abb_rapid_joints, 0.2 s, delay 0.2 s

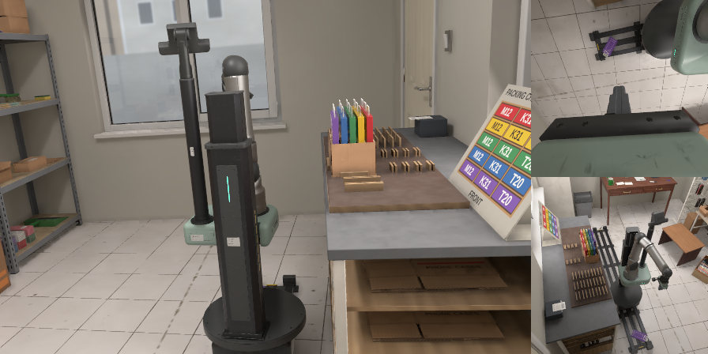R joints -22 -1 -2 105 0 77 109, 405 134 929, 0 0 -100, -100 -1 0, 0. Torso joints 269. Base. Camera -1643 -475 1251, 94 22 -25, 21 -98 -7
MoveAbsJ [-22.2,-1.1,-2.0,104.7,0.0,76.5,109.5], vmax, fine, tool0;
g_MoveTo 0.0;
Set_torso [268.9];
Set_base [0.0,0.0,0.0];

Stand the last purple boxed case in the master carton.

MoveAbsJ [-22.2,-1.2,-2.0,104.1,-0.1,77.2,109.5], vmax, fine, tool0;
Set_torso [226.0];
